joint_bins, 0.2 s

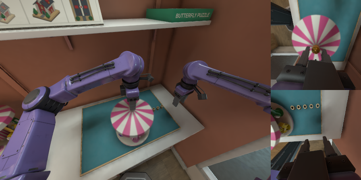R joints 124 55 68 106 -35 -110 52, 483 -245 1019, 0 0 -100, 50 -86 0, 48. L joints 99 23 106 100 -24 -139 -124, 422 26 1073, 0 1 -100, 98 22 0, 43. Torso joints 704. Base. Camera 134 2 1426, 74 2 -67, 2 -100 0

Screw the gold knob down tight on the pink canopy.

128 128 128 128 128 128 128 130 146 133 125 133 147 128 133 117 128 128 128 128
